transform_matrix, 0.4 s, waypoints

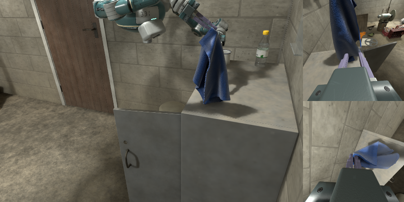R 488 141 1242, 52 62 -59, -22 -57 -79, 3. L 389 211 1085, 60 -65 -47, -74 -67 -1, 33. Camera 1237 -397 1435, -82 29 -49, 36 93 -7
right matrix: 0.826 -0.217 0.520 0.488 -0.539 -0.573 0.618 0.141 0.164 -0.790 -0.590 1.242; gripper: 0.003
left matrix: 0.310 -0.739 0.597 0.389 -0.353 -0.673 -0.650 0.211 0.883 -0.009 -0.470 1.085; gripper: 0.033

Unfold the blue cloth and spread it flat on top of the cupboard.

right matrix: 0.826 -0.218 0.519 0.488 -0.539 -0.573 0.618 0.141 0.162 -0.790 -0.591 1.242; gripper: 0.000
left matrix: 0.212 -0.885 0.414 0.405 -0.419 -0.465 -0.780 0.170 0.883 -0.008 -0.470 1.096
